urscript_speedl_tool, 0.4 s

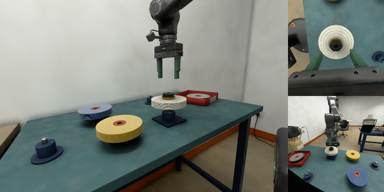R 98 42 555, -1 100 0, -65 0 76, 76. Camera 243, -1 22 98, 100 5 0

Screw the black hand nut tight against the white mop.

speedl(in_tool([-0.001, -0.002, -0.071, 0.00, 0.00, 0.00]), a=5)
rq_move(79)
